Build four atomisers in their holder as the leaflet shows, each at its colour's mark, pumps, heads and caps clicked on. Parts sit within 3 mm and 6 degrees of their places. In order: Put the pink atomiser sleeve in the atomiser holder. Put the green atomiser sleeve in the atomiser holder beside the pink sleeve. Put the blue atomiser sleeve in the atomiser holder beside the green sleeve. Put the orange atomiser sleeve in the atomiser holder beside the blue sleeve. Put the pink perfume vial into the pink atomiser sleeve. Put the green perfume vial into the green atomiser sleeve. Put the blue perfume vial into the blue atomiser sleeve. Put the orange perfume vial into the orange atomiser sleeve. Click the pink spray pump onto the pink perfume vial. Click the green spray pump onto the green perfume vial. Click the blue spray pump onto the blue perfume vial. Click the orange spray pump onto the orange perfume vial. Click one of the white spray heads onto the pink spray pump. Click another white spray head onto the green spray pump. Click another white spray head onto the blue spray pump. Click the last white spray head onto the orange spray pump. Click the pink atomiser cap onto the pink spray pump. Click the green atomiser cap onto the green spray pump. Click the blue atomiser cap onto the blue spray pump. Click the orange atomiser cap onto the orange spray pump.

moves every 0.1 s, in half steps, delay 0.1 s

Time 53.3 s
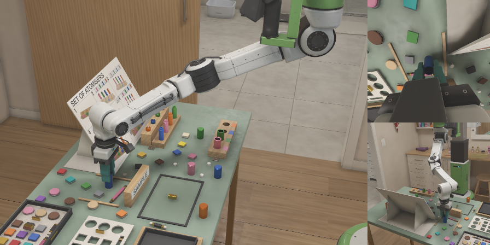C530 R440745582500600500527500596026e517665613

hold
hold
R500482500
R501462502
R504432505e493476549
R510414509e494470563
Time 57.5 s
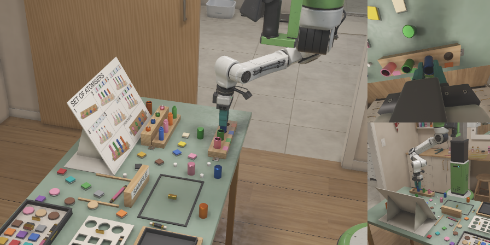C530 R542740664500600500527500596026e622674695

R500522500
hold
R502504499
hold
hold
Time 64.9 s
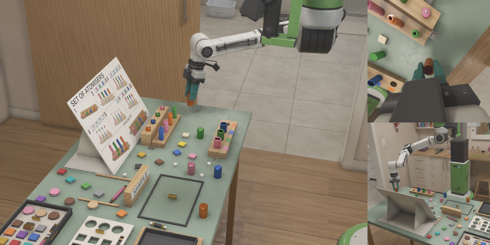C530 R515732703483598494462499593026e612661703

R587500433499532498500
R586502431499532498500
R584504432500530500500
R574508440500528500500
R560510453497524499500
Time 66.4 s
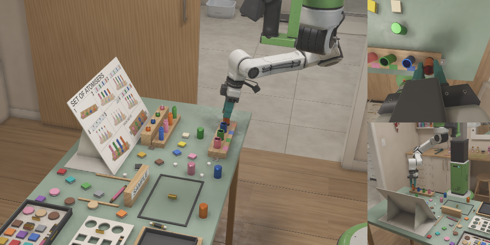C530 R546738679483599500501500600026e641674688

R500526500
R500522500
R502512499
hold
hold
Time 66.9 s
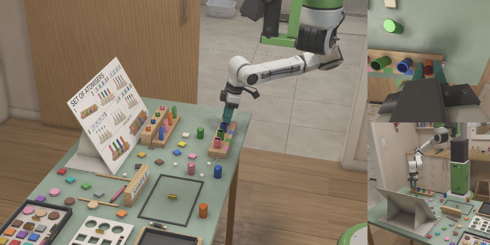C530 R546744679483599500501500600026e641676687

hold
R500500500500500500513
hold
hold
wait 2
R500498500
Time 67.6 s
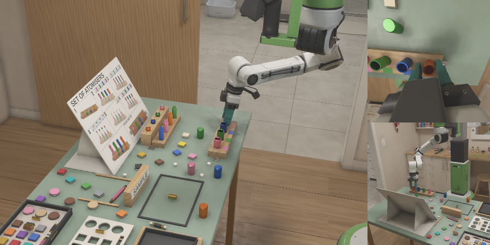C530 R546744679483599500501500600039e641676687

hold
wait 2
R500484500
R498466501e499480513
R496450500500502500500e495474519
R488444497499504498500
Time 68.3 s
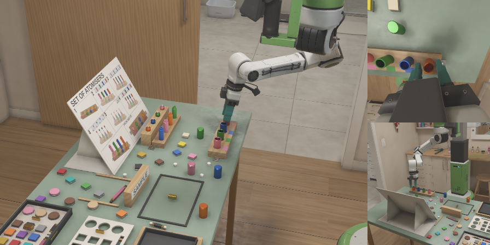C530 R546737679483599500502500600039e640673689

R463446490500506496500
R435454484499508494500
R414468478499510494500
R407482476499512492500
R403492476499512492500
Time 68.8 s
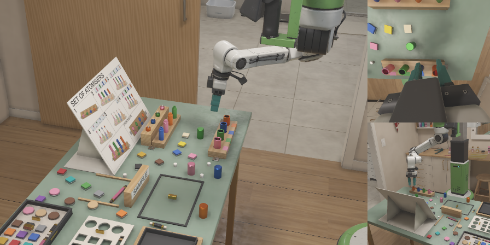C530 R528727674489599501510500599039e617673697

R401496477499510494500
R403496476499510494500e383496500
R403496476499510494500e385490495
R401500477499510494500e387492485
R404506478499510494500e395494477
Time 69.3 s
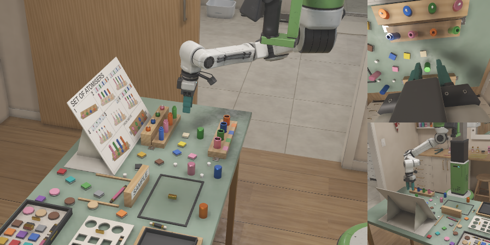C530 R501726668496600501520500598039e585672696

R415518480500510496500e408498472
R431532481498510496500e427504470
R459544489499506498500
R481546497500504500500
R496540500500502500500
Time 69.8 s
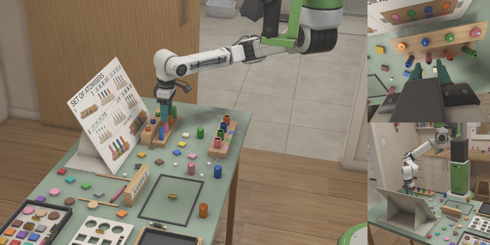C530 R486735664500600500527500596039e568674689

R501530502
R503514501
hold
R500500500
hold
R500500500500500500461
hold
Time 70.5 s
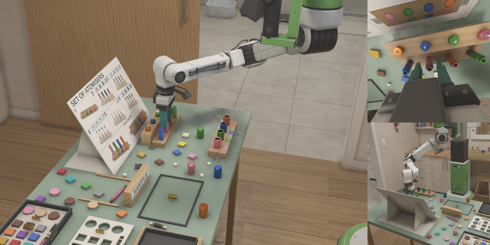C530 R486739664500600500527500596039e568676688

hold
hold
hold
hold
hold
hold
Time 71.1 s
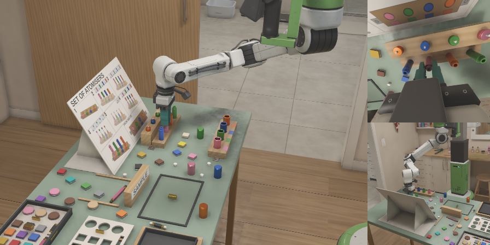C530 R486739664500600500527500596019e568676688

hold
hold
R500480500
R500462500
R500458500
R502466499
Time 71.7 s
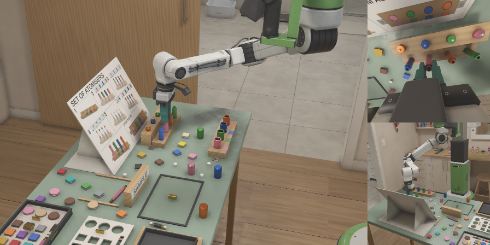C530 R486733664500600500527500596019e568674690

R500480500
R500492500
hold
hold
B499500500
B491503500
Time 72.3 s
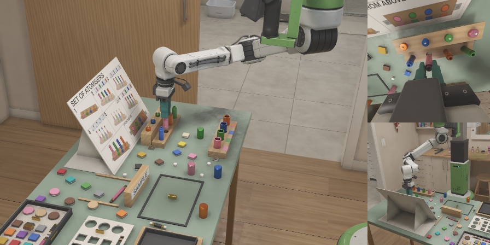C530 R486731664500600500527500596019e568673690

B479506500
B471508500
B473508500
B484505500
hold
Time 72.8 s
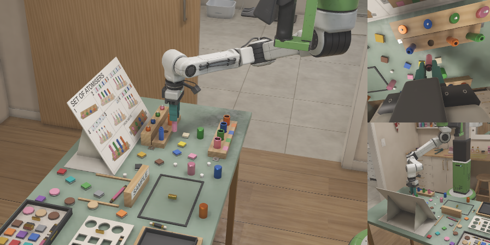C530 R496730657500600500527500596019e578673683

hold
hold
hold
hold
R509488496
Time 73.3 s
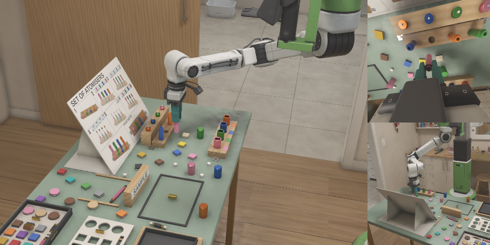C530 R496731657500600500527500596019e578673682

R521474489
R544468475
R566468461
R581472455e547490523
R588476452e545474529
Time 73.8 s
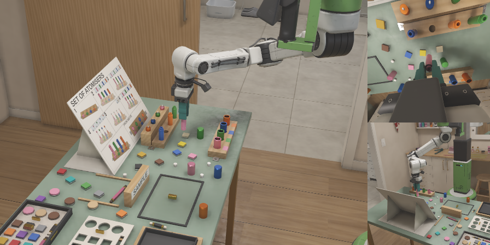C530 R507724650499600500527500596019e587672686

R588480452e545480524
R585484451e539472525
R575490457e532476519
R564496466e528494510
R543506478e520506502
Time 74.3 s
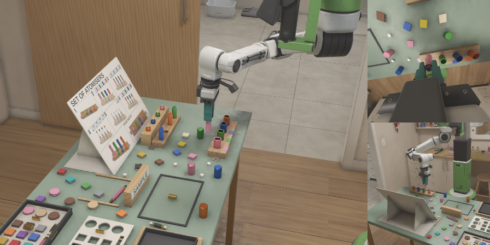C530 R529720638500600500527500596019e597668691

R524510485
R510506493
hold
hold
hold
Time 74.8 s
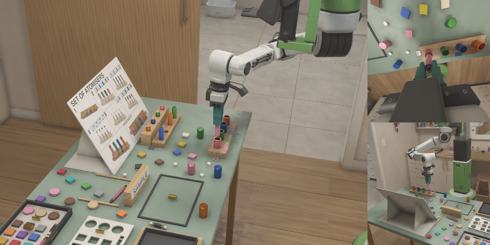C530 R534721636500600500527500596019e599669691

R501510497
R505520496
R506524498
R502526499
R500530500
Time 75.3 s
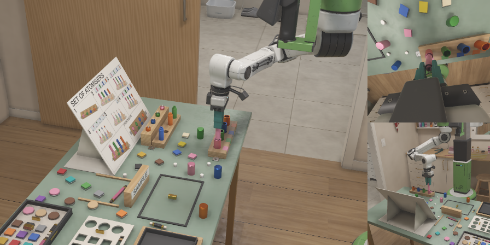C530 R534726635500600500527500596019e600671690

R500536500
R500540500
R500538500
R500532500
R500524500
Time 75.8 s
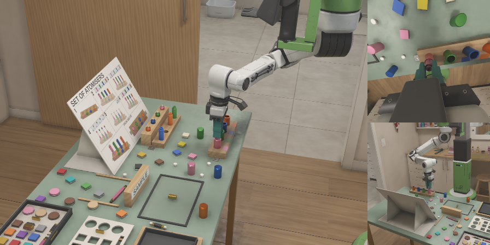C530 R534736635500600500527500596019e601676688

hold
hold
R502500499
hold
hold
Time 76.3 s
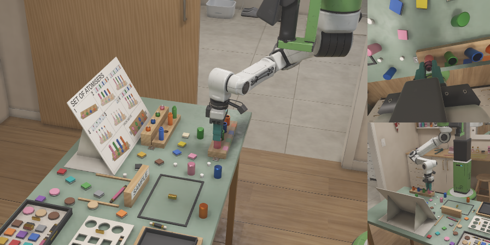C530 R534738635500600500527500596019e602676688

R500500500500500500514
hold
hold
hold
hold
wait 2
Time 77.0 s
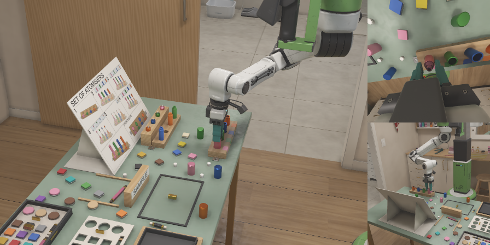C530 R534738635500600500527500596033e602676688

hold
R499482498500500500506
R498464501
R492450512
R483444527e490462517
R465452552
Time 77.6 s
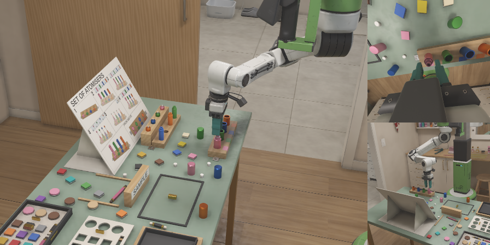C530 R532728638500600500527500596039e600671690

R451470573
R442486583
R439494587
R439500587
R440502589e474476505
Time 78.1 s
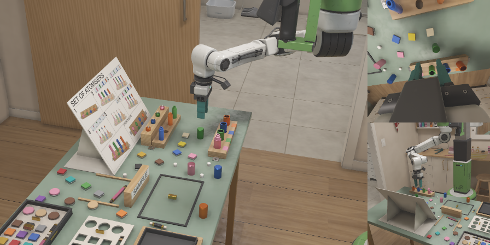C530 R517724660500600500527500596039e597664693

R439502587e468476503
R439502587e464480498
R440506589e458484494
R441510586e455488491
R444522578e457496486
